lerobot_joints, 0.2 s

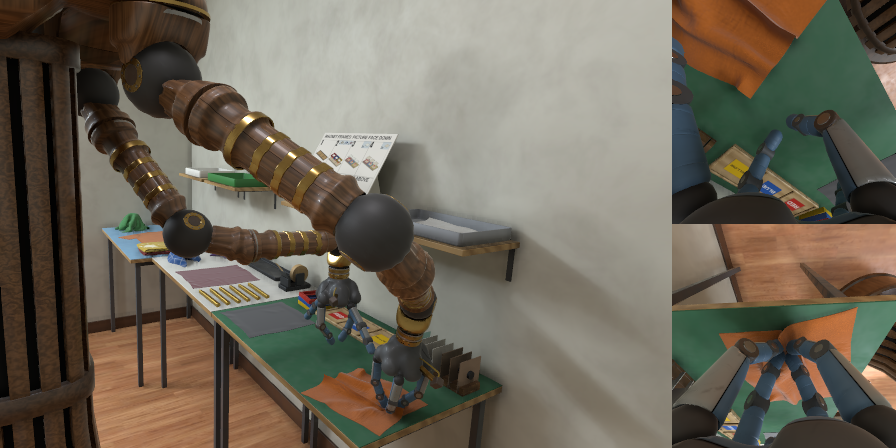R joints 72 65 -121 90 72 -55 -99, 569 -391 22, 4 20 -98, -60 79 14, 9, tips 0 -14 180, 15 3 180, 0 15 182, -10 -1 182. L joints -76 45 79 76 -43 -87 2, 612 -130 80, 1 -2 -100, -100 4 -1, 15, tips 0 18 179, 146 0 157, 0 -17 178, -146 0 158. Torso joints 461. Base. Camera -209 -1042 627, 65 74 -17, 76 -65 5
{"right_j1.pos": 72.0, "right_j2.pos": 65.0, "right_j3.pos": -121.0, "right_j4.pos": 90.4, "right_j5.pos": 71.6, "right_j6.pos": -54.7, "right_j7.pos": -99.4, "right_grip.pos": 5, "right_thumb_x.pos": 0.0, "right_thumb_y.pos": -13.8, "right_thumb_z.pos": 179.9, "right_index_x.pos": 14.9, "right_index_y.pos": 2.8, "right_index_z.pos": 180.4, "right_middle_x.pos": 0.1, "right_middle_y.pos": 15.2, "right_middle_z.pos": 181.6, "right_ring_x.pos": -9.9, "right_ring_y.pos": -0.5, "right_ring_z.pos": 182.0, "left_j1.pos": -75.8, "left_j2.pos": 45.4, "left_j3.pos": 78.5, "left_j4.pos": 75.5, "left_j5.pos": -43.1, "left_j6.pos": -87.1, "left_j7.pos": 1.7, "left_grip.pos": 8, "left_thumb_x.pos": 0.0, "left_thumb_y.pos": 17.9, "left_thumb_z.pos": 178.8, "left_index_x.pos": 146.0, "left_index_y.pos": -0.3, "left_index_z.pos": 157.1, "left_middle_x.pos": 0.1, "left_middle_y.pos": -17.1, "left_middle_z.pos": 178.4, "left_ring_x.pos": -145.7, "left_ring_y.pos": 0.0, "left_ring_z.pos": 157.6, "t1.pos": 460.7, "forward.pos": 0.0, "left.pos": 0.0, "turn_left.pos": 0.0}

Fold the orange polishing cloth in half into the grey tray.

{"right_j1.pos": 71.9, "right_j2.pos": 64.7, "right_j3.pos": -121.1, "right_j4.pos": 89.8, "right_j5.pos": 71.7, "right_j6.pos": -54.5, "right_j7.pos": -99.7, "right_grip.pos": 0, "right_thumb_x.pos": 0.0, "right_thumb_y.pos": -7.0, "right_thumb_z.pos": 176.3, "right_index_x.pos": 4.4, "right_index_y.pos": -0.3, "right_index_z.pos": 174.3, "right_middle_x.pos": 0.2, "right_middle_y.pos": 2.1, "right_middle_z.pos": 174.5, "right_ring_x.pos": 4.7, "right_ring_y.pos": 0.3, "right_ring_z.pos": 175.4, "left_j1.pos": -75.7, "left_j2.pos": 45.5, "left_j3.pos": 78.5, "left_j4.pos": 75.4, "left_j5.pos": -43.2, "left_j6.pos": -87.1, "left_j7.pos": 1.8, "left_grip.pos": 8, "left_thumb_x.pos": 0.0, "left_thumb_y.pos": 18.0, "left_thumb_z.pos": 178.8, "left_index_x.pos": 146.1, "left_index_y.pos": -0.2, "left_index_z.pos": 157.0, "left_middle_x.pos": 0.1, "left_middle_y.pos": -17.4, "left_middle_z.pos": 178.3, "left_ring_x.pos": -146.0, "left_ring_y.pos": 0.0, "left_ring_z.pos": 157.3, "t1.pos": 460.3, "forward.pos": 0.1, "left.pos": 0.1, "turn_left.pos": 0.0}
